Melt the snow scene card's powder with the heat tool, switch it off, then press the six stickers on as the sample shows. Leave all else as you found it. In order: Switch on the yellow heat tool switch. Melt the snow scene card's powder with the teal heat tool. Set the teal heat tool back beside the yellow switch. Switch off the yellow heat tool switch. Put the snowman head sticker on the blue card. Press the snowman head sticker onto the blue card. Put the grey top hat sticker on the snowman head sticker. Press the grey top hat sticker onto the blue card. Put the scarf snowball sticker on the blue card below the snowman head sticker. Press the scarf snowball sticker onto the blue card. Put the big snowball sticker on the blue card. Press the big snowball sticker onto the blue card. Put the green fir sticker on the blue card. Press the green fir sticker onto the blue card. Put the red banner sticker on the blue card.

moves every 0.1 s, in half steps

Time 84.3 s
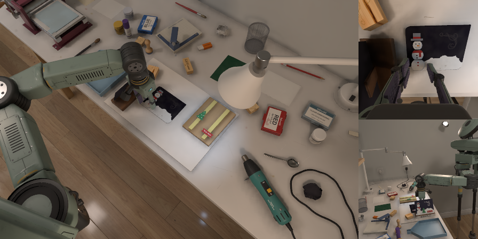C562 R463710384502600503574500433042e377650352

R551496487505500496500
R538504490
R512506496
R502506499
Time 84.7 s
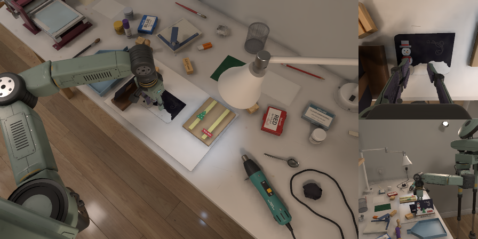C562 R471710382504600505574500433042e381650354

R500508500
R498510501
R498510501
R498506501
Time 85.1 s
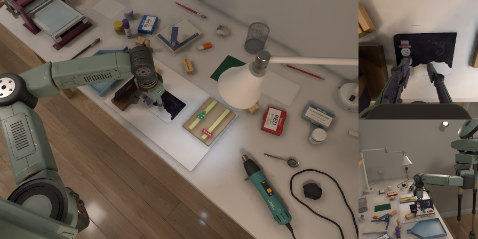C562 R470711382504600505574500433042e381651354

hold
hold
R500492500
R502476499500496500508
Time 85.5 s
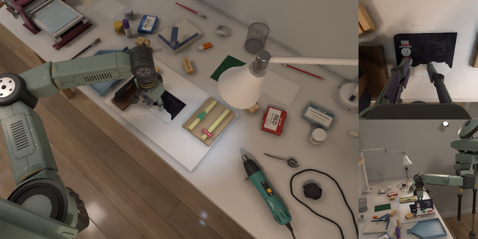C562 R470711382504600505574500433042e381650354

R518458494499480498500
R538452487497460500500
R564468480496436498500
R581488474494418499500
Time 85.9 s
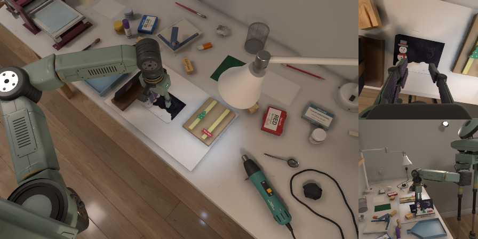C562 R478702379503600504590499456050e388644357

R590498472494408499500
R590498472497406500500
R589496470497406500500
R589498470497406500500
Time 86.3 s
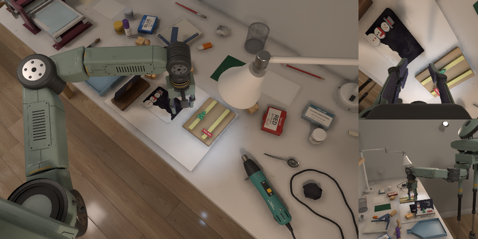C562 R498702373501600502597499525050e407639361

R587498472497406500500
R580498472497414500500
R552498482499444498500
hold
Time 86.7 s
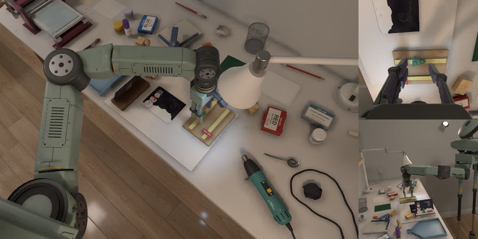C562 R514702368499600500567500574050e424636362

R500500500499496498500
hold
R500500500500500500500
hold
hold
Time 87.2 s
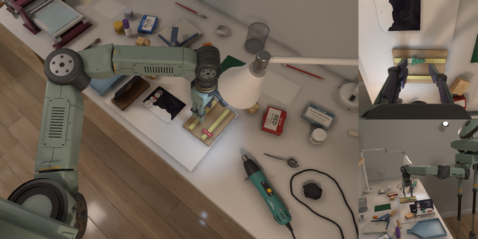C562 R514701368500600500566500575050e424636362

hold
R501516502
R501530502500502500500
R501528502
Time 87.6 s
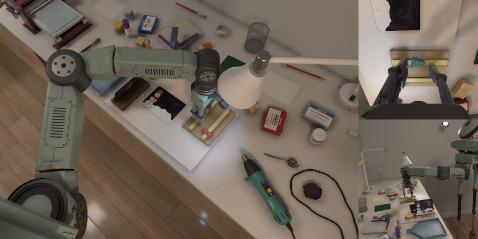C562 R514705368500600500567500575050e424638362

R500518500
R500510500
R500508500
hold
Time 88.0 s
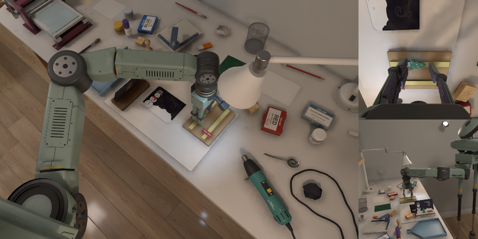C562 R514708368500600500567500575050e424639362

hold
R500500500500500500480
hold
hold
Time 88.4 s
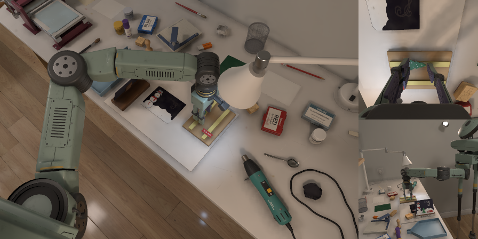C562 R514708368500600500567500575039e424639362

hold
hold
hold
hold
R500500500500500500490
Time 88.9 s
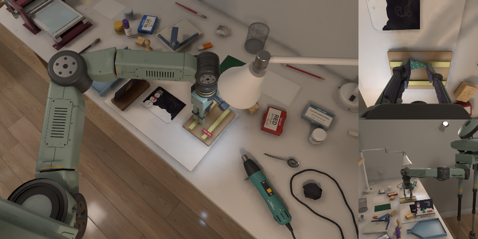C562 R514708368500600500567500575037e424639362

hold
hold
hold
hold
R500494500
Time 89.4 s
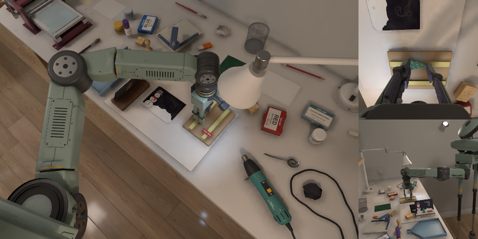C562 R514708368500600500567500575037e424639362

R498486501
R490474503
R477468506502500499500
R450480514
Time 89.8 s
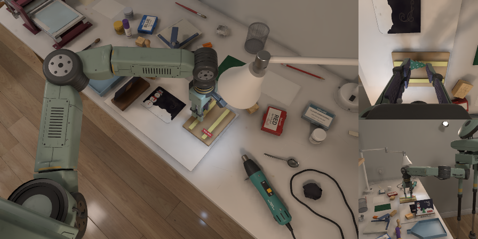C562 R512703369500600500567499575037e421637362

R425498521
R413506525500498500500
R410506525502498499500
R409510526
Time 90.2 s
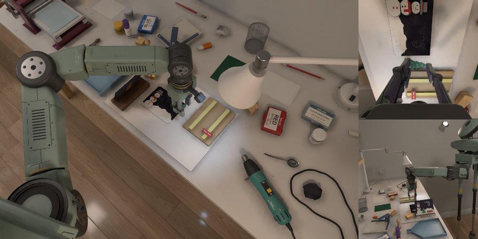C562 R494703374501600502566498575037e403636359

R412512524
R413512525500498500500
R421510522502498499500
R450506514
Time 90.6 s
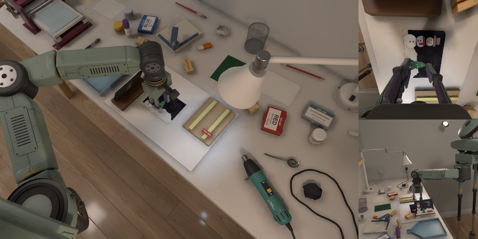C562 R475705379503600502565497576037e386638354

R481502505
R498500501
hold
hold
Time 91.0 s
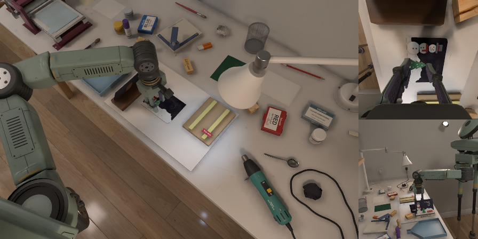C562 R473706380502600502565497576037e384638353

hold
hold
R500518500
R499534498
R499530498
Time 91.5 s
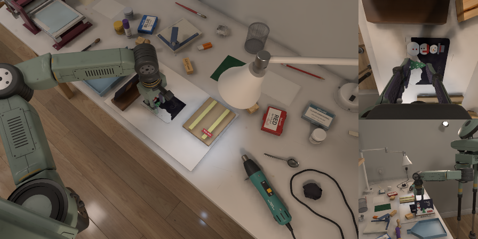C562 R473709379502600502565497576037e384640354

R500516500
R500508500
R500506500500500500510
hold
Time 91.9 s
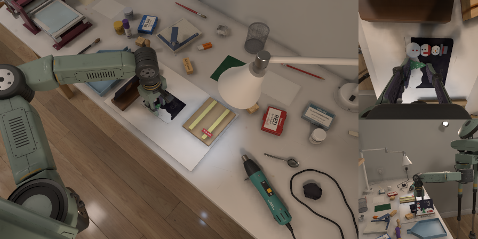C562 R472712379502600502565497576037e384641354

hold
hold
R500498500
R500490500
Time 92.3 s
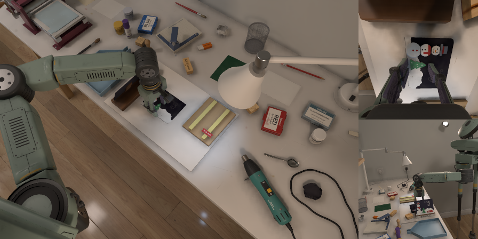C562 R472712379502600502565497576047e384641354

R504482502
R524486514
R543494525
R533504520
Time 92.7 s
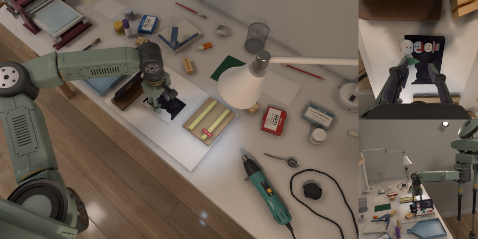C562 R477709382502600502565497576047e389640356

R511506507
R498506501
R499508498
R499510498
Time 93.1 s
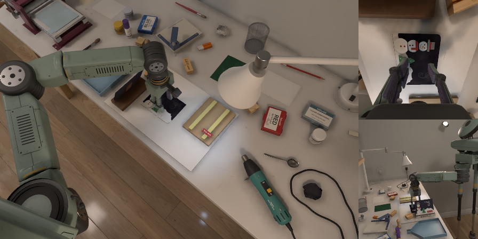C562 R479711383502600502565497576047e391641357

R499510498
hold
hold
hold
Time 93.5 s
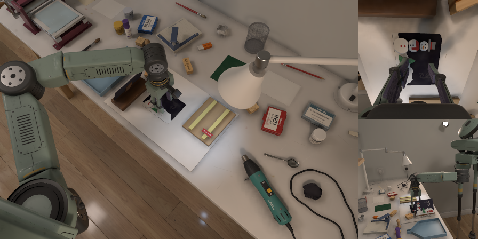C562 R478711383502600502565497576047e391641357

R500490500
R502476499500500500479
R516460488
R532452472500500497500
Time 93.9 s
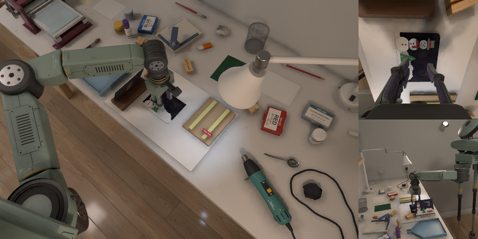C562 R480707382502600502565497576039e391639357

R552466453499500496500
R570486440496500495500
R579498432495502497500
R579500432496502495500
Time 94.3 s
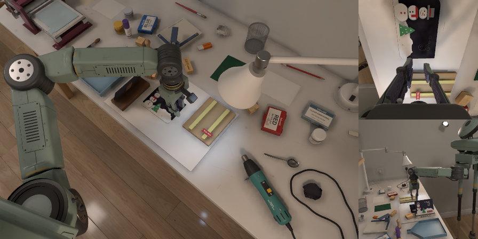C562 R494702370505600500566497575026e401637359

R575500433496500495500
R578498431496500495500
R577498434496500495500
R570498440495502494500
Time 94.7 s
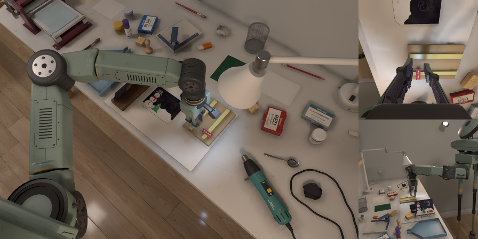C562 R510702355508600498566496575026e415636361

R545500460
R516500485
hold
hold
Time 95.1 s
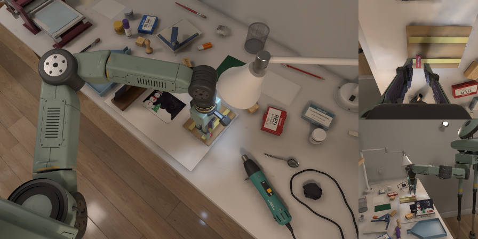C562 R516702350510599497566496575026e420637362

hold
hold
hold
R501516502502500506500
R503530500504500512500
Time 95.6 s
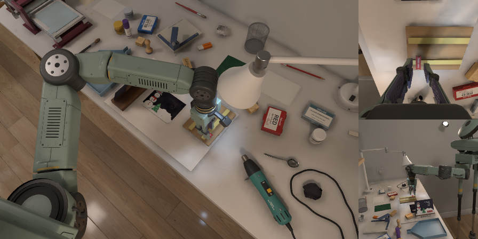C562 R516704350507600497566497575026e421637362

R503528500504500512500
R500518500505500509500
R500508500504500505500
R502506499501500504500
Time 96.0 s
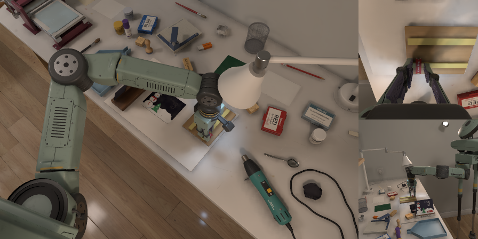C562 R516707350501600500566499575026e426637362

R501504502
hold
R500500500
R499500498500500500482
hold
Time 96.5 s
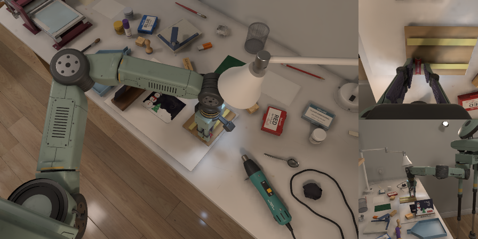C562 R516708350500600500566500575026e427637362

R500500500
hold
hold
hold
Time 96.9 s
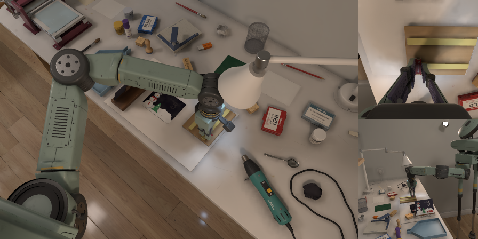C562 R516708350500600500566500575014e427637362

hold
hold
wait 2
R500494500500500497500
R498486501499500493500
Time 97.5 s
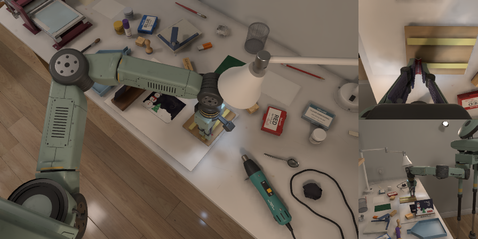C562 R516707350501600500566499575013e427637362

R489474506496500488500
R476468511494500487500
R451480526498500491500
R430498537502500499500
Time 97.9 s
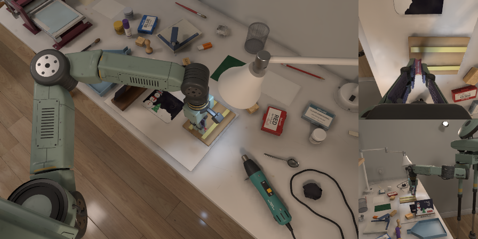C562 R509702354509600498566495575013e415636361

R418508542504500505500
R417508543503498508500
R417510543503498508500
R417512543502500506500
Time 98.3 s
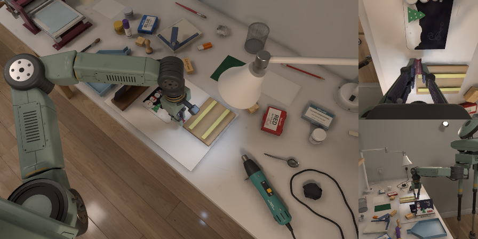C562 R491704363505600501566496575013e399636358

R418512542504500505500
R426510538504498505500
R453506524
R482502509
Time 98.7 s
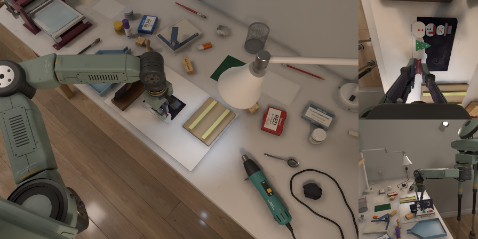C562 R478706370503600502565496576013e387637354

hold
R500500500501500502500
hold
hold
hold
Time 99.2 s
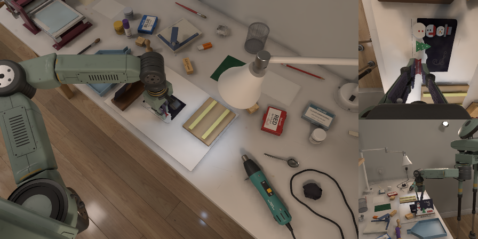C562 R478706370502600503565496576013e387637354

R500518500
R500532503
R501530502
R500518500
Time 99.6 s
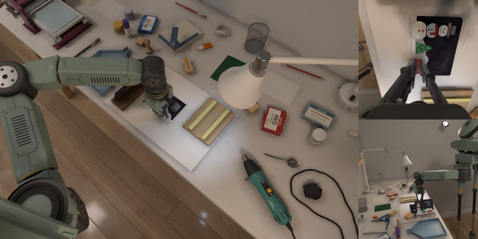C562 R478711370502600503565497576013e388639355

hold
R500504500500500500510
R500502500500500500508
hold
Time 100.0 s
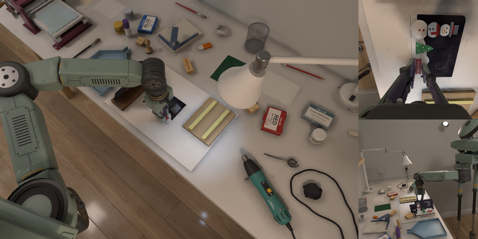C562 R478712370502600503565496576019e388640355

R500500500
R500498500
R500490500
R502482503
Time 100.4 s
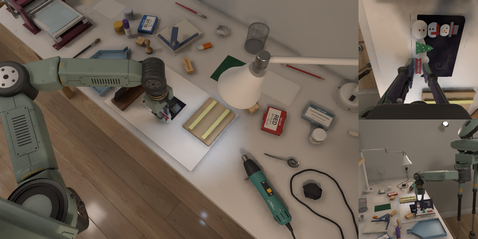C562 R478711370502600503565496576021e388639355

R511484514
R521494524
R516504518
R506506508
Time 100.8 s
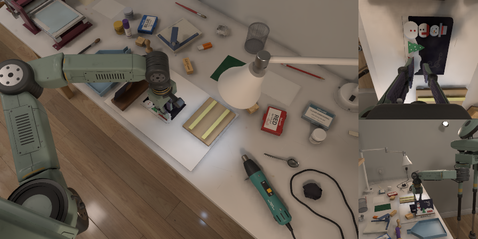C562 R481710374502600502565497576021e391639356

R501506502
R500506500
R499508498
R498510497
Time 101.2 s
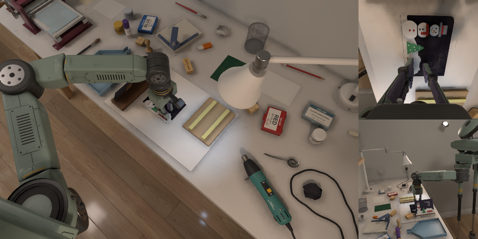C562 R481711374502600503565496576021e391640357

hold
R499506498
hold
hold
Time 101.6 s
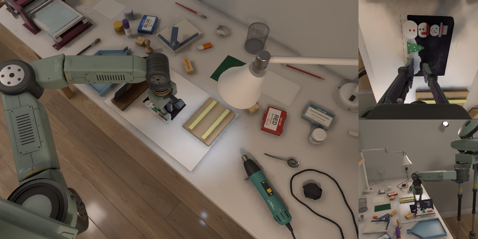C562 R481711374502600503565496576021e391640357

R499492498
R498476501500500500540
R497450505500500500540
R492430512498500501540
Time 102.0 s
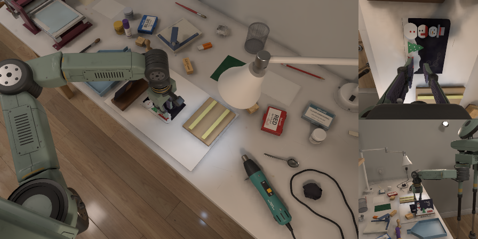C562 R480706374502600503565496576026e390637356

R482428522497500502540
R475432533497500502540
R471434538497500502540
R475438535497500502540
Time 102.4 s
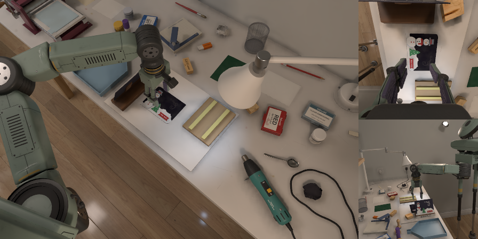C562 R475690380501600501565499576059e389632353

R485462522
R495488507
hold
hold
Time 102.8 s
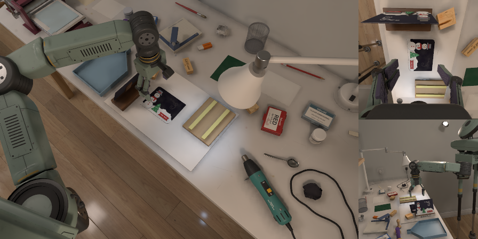C562 R473685383500600500565500576091e389630352

hold
hold
hold
hold
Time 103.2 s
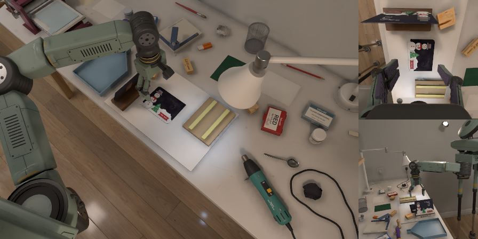C562 R474685383500600500565500576090e389630352

hold
hold
hold
hold
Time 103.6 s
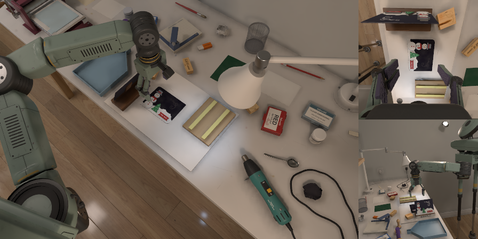C562 R474685383500600500565500576090e389630352

done
